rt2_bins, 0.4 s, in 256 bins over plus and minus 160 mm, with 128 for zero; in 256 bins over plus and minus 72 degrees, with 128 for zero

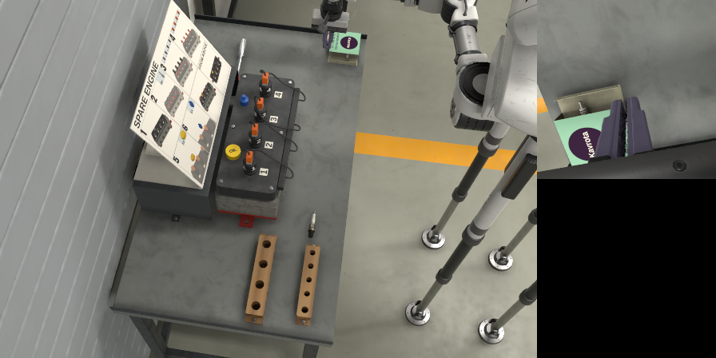R 691 -324 78, -1 11 -99, 99 14 0, 4. Base. Camera 463 1059 1681, 14 -46 -87, -96 -29 0

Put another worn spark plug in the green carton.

0 89 173 138 169 134 128 254 128 128 128
